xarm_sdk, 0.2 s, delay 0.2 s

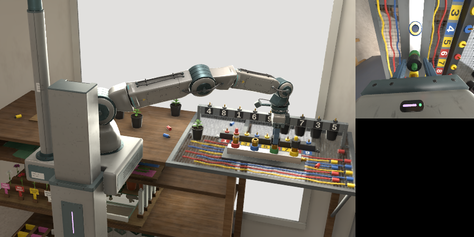R 394 -632 108, -1 0 -100, 99 12 -1, 45. Base. Camera -1425 -669 962, 89 22 -40, 26 -97 3
arm.set_servo_cartesian([393.9, -632.3, 108.2, -179.3, -0.1, 97.1])
arm.set_gripper_position(346)
base.move(0.0, 0.0, 0.0)

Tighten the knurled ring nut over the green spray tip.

arm.set_servo_cartesian([393.7, -632.1, 109.0, -179.3, 0.1, 97.3])
arm.set_gripper_position(199)
